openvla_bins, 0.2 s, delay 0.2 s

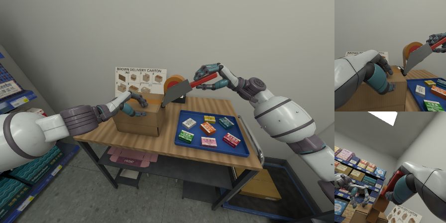R 147 -135 513, -93 25 26, -35 -82 -45, 16, tips 22 40 153, 29 77 154, 6 76 155. L -118 -14 547, 65 32 69, 0 91 -41, 28, tips 21 -33 154, 30 -82 155, 6 -82 154. Base. Camera 535, 0 -79 -61

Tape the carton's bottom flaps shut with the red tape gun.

127 130 129 129 128 128 2 128 128 128 128 128 128 128 128 128 128 128 128 128 128 128 58 128 128 128 128 128 128 128 128 128 128 128 128
